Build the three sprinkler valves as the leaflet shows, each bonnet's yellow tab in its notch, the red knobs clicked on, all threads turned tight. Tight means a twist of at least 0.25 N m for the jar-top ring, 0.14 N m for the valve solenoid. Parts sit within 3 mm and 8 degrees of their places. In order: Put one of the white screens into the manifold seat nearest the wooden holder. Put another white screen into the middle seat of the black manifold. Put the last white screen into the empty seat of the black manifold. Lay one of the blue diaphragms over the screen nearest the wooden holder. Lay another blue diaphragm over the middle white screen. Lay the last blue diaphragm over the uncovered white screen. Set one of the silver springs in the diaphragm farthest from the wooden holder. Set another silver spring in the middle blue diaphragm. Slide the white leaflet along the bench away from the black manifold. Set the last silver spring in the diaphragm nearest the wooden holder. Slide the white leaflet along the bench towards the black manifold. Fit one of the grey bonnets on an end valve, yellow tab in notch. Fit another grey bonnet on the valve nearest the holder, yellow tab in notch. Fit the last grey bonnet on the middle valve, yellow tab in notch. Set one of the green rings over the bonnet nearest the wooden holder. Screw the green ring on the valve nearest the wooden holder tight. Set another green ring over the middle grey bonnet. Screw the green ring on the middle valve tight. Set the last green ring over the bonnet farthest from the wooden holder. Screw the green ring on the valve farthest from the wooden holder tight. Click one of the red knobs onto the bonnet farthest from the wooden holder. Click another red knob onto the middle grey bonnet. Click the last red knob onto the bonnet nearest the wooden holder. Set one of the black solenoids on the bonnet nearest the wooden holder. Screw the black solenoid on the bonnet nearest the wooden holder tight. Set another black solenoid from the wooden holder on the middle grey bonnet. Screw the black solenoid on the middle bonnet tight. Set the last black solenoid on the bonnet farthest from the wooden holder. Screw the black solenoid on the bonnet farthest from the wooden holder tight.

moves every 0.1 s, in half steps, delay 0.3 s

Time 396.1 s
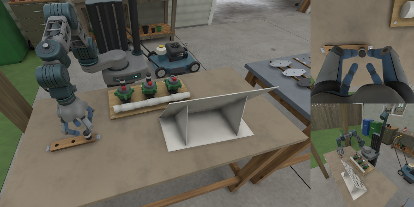C546 R416635347500600500585499447043t500469657i532500657m500531657r469500657e403550415

R501538502t500504499i495500499m500495499r505500499
R500546500t500501500i498500500m500498500r502500500
R500542500t500504499i494500498m500494498r506500498
R499532503t500499501i500500501m500501501r499500501
R500520500i501500501r499500501
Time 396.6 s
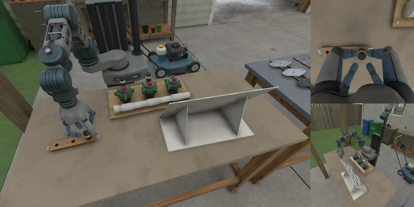C546 R416641347500600500585500447039t500471657i530500657m500529657r470500657e403551414

R500510500
hold
hold
hold
Rt500513500i488500500m500488500r512500500
